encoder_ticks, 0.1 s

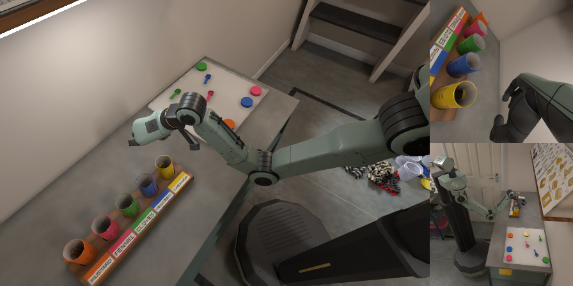R joints -61 34 107 -1 -95 -42, 415 570 167, 50 3 -87, -4 100 1, 22, tips 22 28 129, 22 85 131, 8 52 90, -13 49 80. Torso joints 534. Base. Camera -76 526 822, 52 -20 -83, -31 -95 4
1353,2437,3266,2033,970,1568,22,22,28,129,22,85,131,8,52,90,-13,49,80,534,0,0,2048

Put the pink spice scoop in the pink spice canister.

1437,2439,3267,2088,926,1600,22,22,27,129,22,85,131,8,52,90,-13,48,80,534,0,0,2048
